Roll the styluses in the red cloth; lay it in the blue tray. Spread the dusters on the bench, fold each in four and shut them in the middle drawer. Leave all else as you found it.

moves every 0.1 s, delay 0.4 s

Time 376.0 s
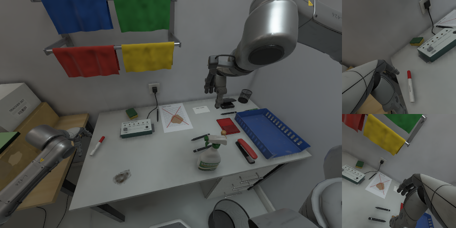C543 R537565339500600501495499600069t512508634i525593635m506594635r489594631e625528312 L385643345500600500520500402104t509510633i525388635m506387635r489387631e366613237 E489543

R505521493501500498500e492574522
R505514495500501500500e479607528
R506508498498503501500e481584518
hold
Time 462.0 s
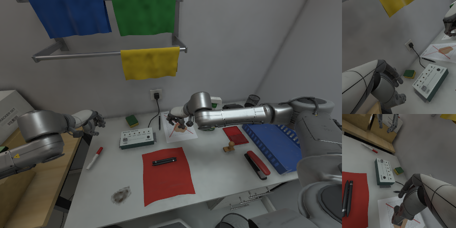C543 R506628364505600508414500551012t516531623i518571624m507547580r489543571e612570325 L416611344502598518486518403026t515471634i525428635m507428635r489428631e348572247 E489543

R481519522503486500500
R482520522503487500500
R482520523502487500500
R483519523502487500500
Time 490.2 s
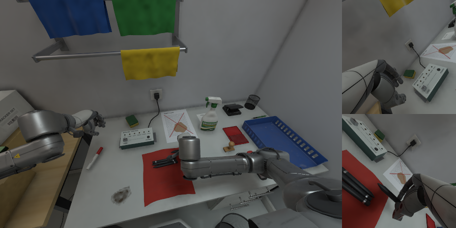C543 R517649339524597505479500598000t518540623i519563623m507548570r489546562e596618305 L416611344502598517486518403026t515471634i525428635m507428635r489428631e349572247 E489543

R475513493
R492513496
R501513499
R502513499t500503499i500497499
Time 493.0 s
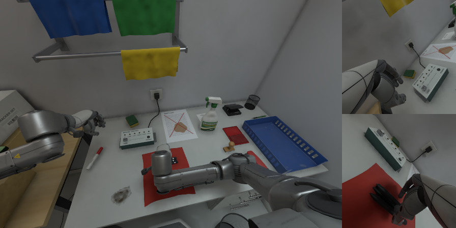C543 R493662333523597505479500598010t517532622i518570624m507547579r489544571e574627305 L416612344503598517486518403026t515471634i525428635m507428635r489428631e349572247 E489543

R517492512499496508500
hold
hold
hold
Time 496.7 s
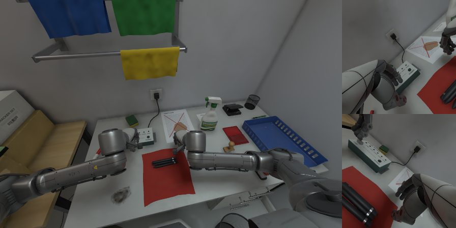C543 R511653347499600503466497594035t514525634i524576635m506576635r489576632e606613302 L454638339500600503503503400034t514475634i525424635m507424635r489424631e376604273 E489543

R501504499 L512519498e511510501
R500504499 L512519498500499500500
R500504500 L513519497
R500504500e501499500 L513518498
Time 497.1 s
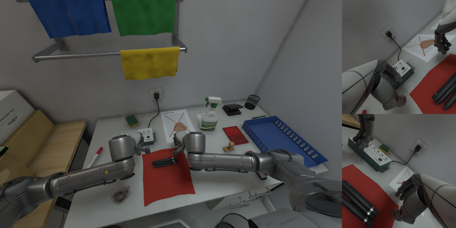C543 R511655348499600503466497594033t515526634i524575635m506576635r489576632e606614301 L460646339500600503504503400034t514475634i525424635m507424635r489424631e381610273 E489543

R501503499e501498500 L510514498
R500501499e500499500 L505506499
R500500499 L501502498501499500500
hold
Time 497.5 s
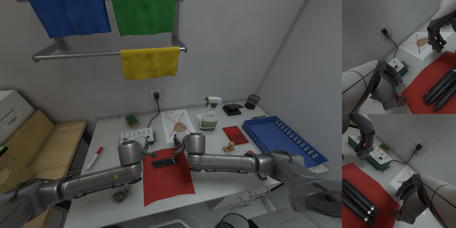C543 R511657348500600503466497594033t515526634i524575635m506576635r489576632e606615301 L465654338500600503506503400034t514475634i525424635m507424635r489424631e386615273 E489543

hold
hold
hold
hold
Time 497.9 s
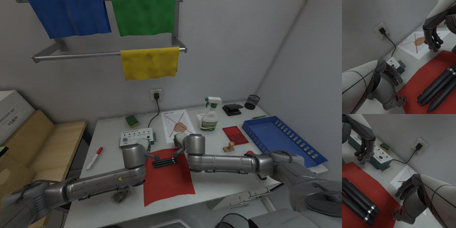C543 R511658348499600503466497594033t515526634i524575635m506576635r489576632e606615300 L467658338499600504506504400034t514475634i525424635m507424635r489424631e389617273 E489543

R498499499
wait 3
R500504499 L500504499
R500509499 L500509499
R500512499 L499512499
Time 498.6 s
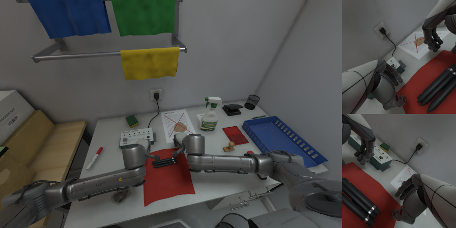C543 R511658348499600503466497594033t515526634i524575635m506576635r489576632e606615301 L467658338499600504506504400034t514475634i525424635m507424635r489424631e389617272 E489543

R500512500 L499512500
R500511499 L499512500
R500511499 L500510499
R500507499 L500507498
R500502499
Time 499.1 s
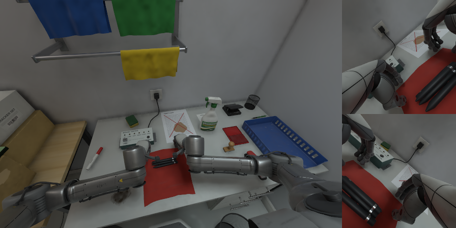C543 R511662348500600503466497594033t515526634i524575635m506576635r489576632e606616299 L467661338499600504506504400034t514475634i525424635m507424635r489424631e389618271 E489543

hold
L500499500
Rt500499501
R500501499 L500500500
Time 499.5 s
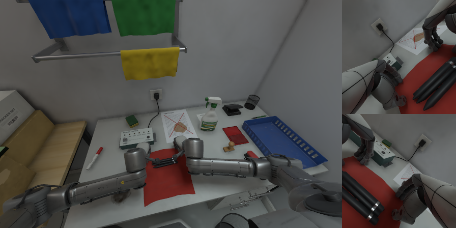C543 R511666348499600503466497594033t515526634i524575635m506576635r489576632e605618298 L466665338499600504506504400034t514475634i525424635m507424635r489424631e389620270 E489543

L500501499
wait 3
Rt500498500
L500501499
hold
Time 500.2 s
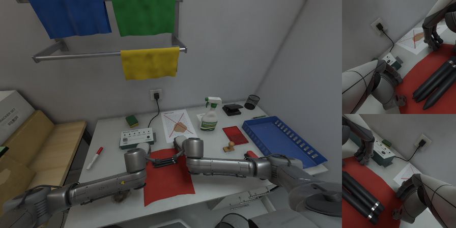C543 R511665348500600503466497594033t515526634i524575635m506576635r489576632e605618298 L466665338499600504506504400034t514474634i525424635m507424635r489424631e389620270 E489543

hold
Rt500501500i500499500m500498500r500498500 Lt500499500i500501500m500502500r500502500
Rt500503500m500499500r500496500 Li499500500m499500500r500504500
Rt501511498i500495499m500497499r500495500 Lt500493499i499503500m500502500r500505500
Rt502519495i499490498m500495498 Lt500499500i500501500m500501500r500501500
Rt501519495i499490498m500494499r500497500 Lt500499500m500501500r500501500
Rt500510498i500494499r500497500 Lt500493499i500504499m500502499r500503500
R500500499t499500501i500499500r500497500 L500501499t501487497i499507498m500504499r500503500
R500501499t498495502i501501501r500496500 Lt501486497i499507499m500504499
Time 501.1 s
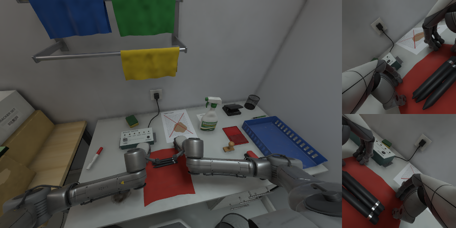C543 R511666348500600503466497594025t516532633i524572635m506574635r489572632e605618298 L466665338499600504506504400030t515472634i524426635m506425635r489428631e389620270 E489543

Rt498494502m500499501r500496500 Lt500492498r500502500
R500499499t498495502i501502501 L500499499t498511503i501495502m500498501r500496500
Rt499497501i500502501 Lt498513503
Rm500499500r500499500
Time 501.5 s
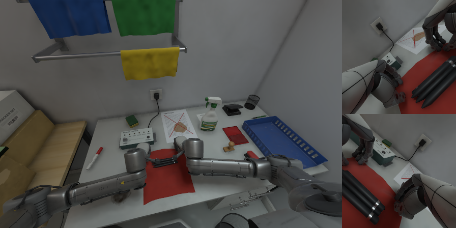C543 R511666348499600503466497594006t518544631i524564633m506569634r489568632e605618298 L466666338499600504506504400017t516463632i524431634m507428634r489430631e389620270 E489543

Rt499500500i500499500r500499500 Lt499507501
Rt499500500 Lt499506501
Rt499499500i500501500
Rt499497501r500499500 Lt499505501
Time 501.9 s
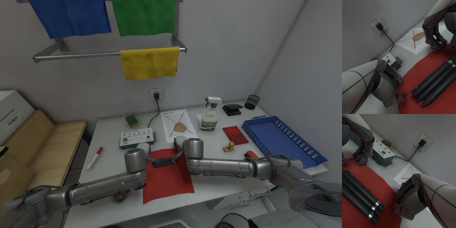C543 R511666348499600503466497594011t517539633i524566634m506568635r489565632e605618298 L467666338500600504506504400023t516467633i525428636m507428635r489427631e390620269 E489543

Ri500502501
Rt499496501 Lt499505501
Rm500501501
hold
Rt499497501
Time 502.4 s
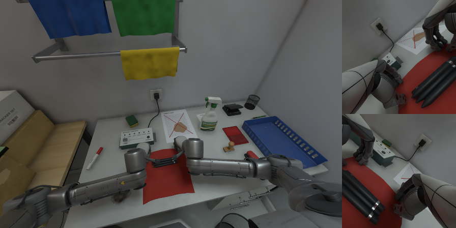C543 R511666348499600503466497594011t517539632i524565634m506567634r489564632e605618298 L467666338500600504506504400027t515471634i525427636m507427635r489427631e389620270 E489543

Rt500501500i500499500m500499500 Lt500499500i500503499m500502500r500502500
R500501499t500510497i500495498m500497499 Lt501496500i500506500m500505500r500505500
Rt502520493i499489496m500494498 Lt501495500
R500501499t502524490i498487495m500493497 Li500504500m500505500r500505500
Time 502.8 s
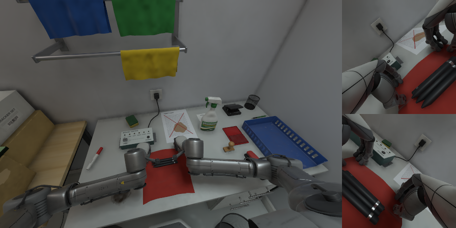C543 R511666348499600503466497594013t516537633i524566635m506567635r489563632e605618298 L467665338500600504506504400028t515472634i525427636m507427635r489427631e389620270 E489543

R500501500t501517493m500494498r500499500 Lt501495500i500506500m500505500r500505500
Rt501515493i499490496r500498500 Lt501496500i500506500m500505500r500505500
R500502500t501515493i499489496m500495498 Lt501495500i500505500m500505500r500505500
Rt501515493i499488496r500498500 Lt501495500i500506500m500505500r500505500
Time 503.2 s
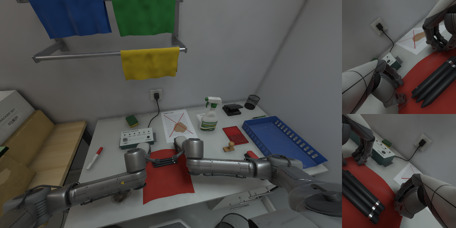C543 R511666348499600503466497594000t518547630i524561633m506564634r489563632e605618298 L467665338500600504506504400020t515469634i525433636m506432635r489431631e389620270 E489543

R500502499t501515493 Lt501495500i500506500m500505500r500505500
Rt501515493i498488496m500495499 Lt501495500i500506500m500505500r500505500
Rt501515493i498488495r500499500 Lt501495500i500507499m500505500r500505500
Rt501516493i498487495m500494498r500498500 L500502500t501495500m500505500r500505500
